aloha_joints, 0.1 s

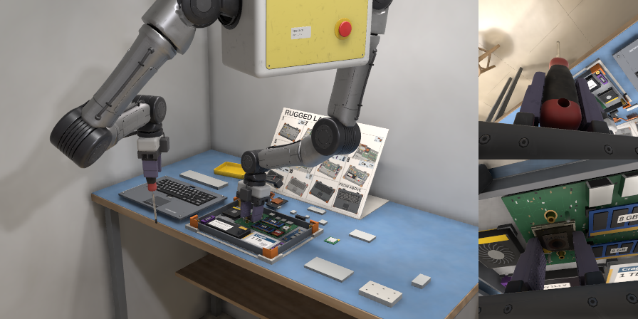R joints -3 -10 -12 70 -2 -70 81, 323 -59 27, -5 14 -99, -94 -35 -1, 34. L joints 1 46 -38 122 35 -91 106, 301 260 245, 0 0 -100, 84 -54 0, 31. Torso joints 655. Base. Camera -1155 753 829, 83 -43 -34, -47 -88 -1
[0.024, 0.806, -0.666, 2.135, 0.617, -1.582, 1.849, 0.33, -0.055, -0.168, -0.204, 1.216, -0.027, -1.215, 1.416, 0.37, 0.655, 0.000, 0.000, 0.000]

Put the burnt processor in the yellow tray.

[0.024, 0.806, -0.666, 2.136, 0.617, -1.583, 1.849, 0.24, -0.062, -0.168, -0.205, 1.240, -0.028, -1.232, 1.416, 0.34, 0.655, 0.000, 0.000, 0.000]
